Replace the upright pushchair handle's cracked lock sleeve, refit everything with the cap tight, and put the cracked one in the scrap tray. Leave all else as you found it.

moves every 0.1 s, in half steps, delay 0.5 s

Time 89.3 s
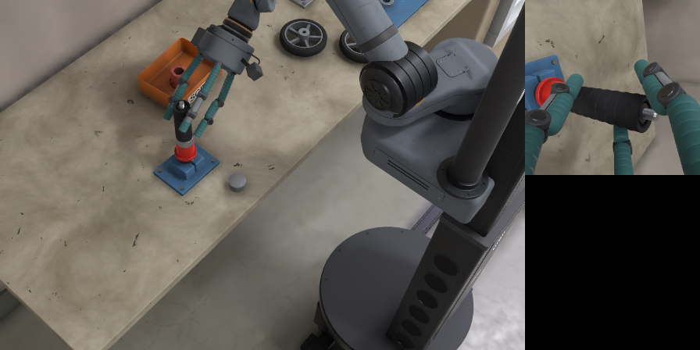C556 R474777469452559435510430430066e529683496

R548552495543468498500
R540554483544466495500
R532556476541466492500
R525556470540466490500
R520554466537464490500
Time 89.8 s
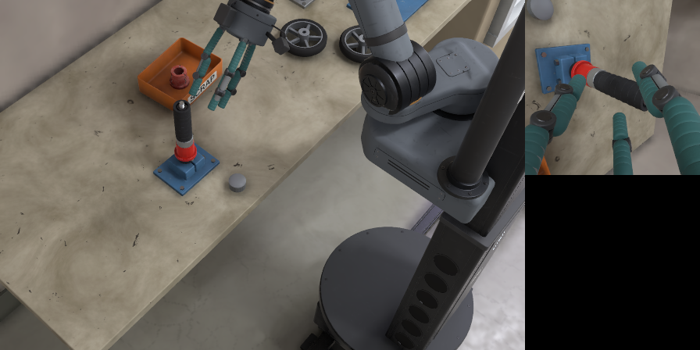C556 R488772479459573445522450416060e540671491

R514552462536464488500
R509554459535464487500
R504556458532464486500
R500556460529466486500
R499548468522472489500
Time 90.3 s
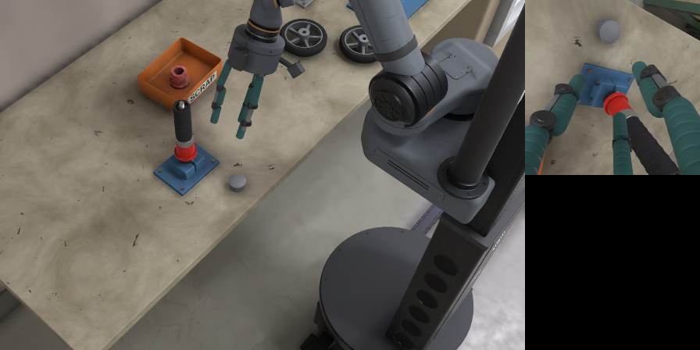C556 R499786474477592467548482414060e539670477

R497538480514482492500e473530463
R500524490509490496500e487522475
hold
R500500500500500500500
R500500503
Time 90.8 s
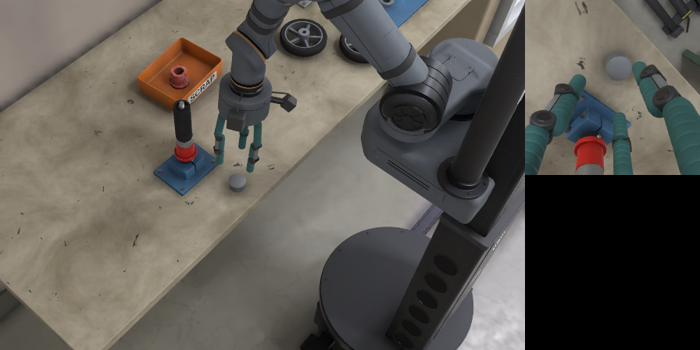C556 R501802464495600493573498432060e527675461

hold
hold
R504512499
R506526498
R504536499
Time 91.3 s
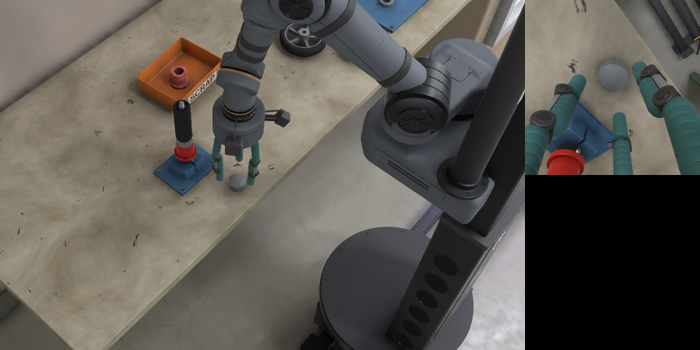C556 R501807461500600500579500439060e523679456

R503540500
R502534499
R500524500500500500465
R500512500
R500504500
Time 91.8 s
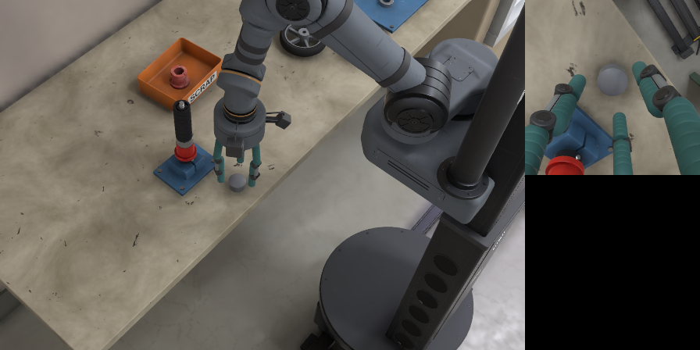C556 R502810461500600500579500439060e521681457

hold
R500500500
hold
hold
hold
